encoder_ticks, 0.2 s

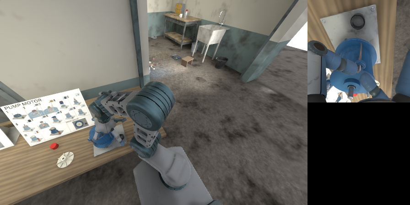R joints -34 -3 -16 142 -7 41 -81, 393 279 140, 11 20 -97, -56 82 10, 12, tips 0 -16 127, 124 0 138, 0 15 127, -124 0 138. Torso joints 582. Base. Camera 12 132 733, 62 -27 -74, -39 -92 0
1664,2017,1871,3666,1966,2518,1121,12,0,-16,127,124,0,138,0,15,127,-124,0,138,582,0,0,2048

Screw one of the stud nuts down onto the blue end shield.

1713,1923,1873,3664,1979,2513,828,12,0,-16,127,124,0,138,0,15,127,-125,0,137,582,0,0,2048
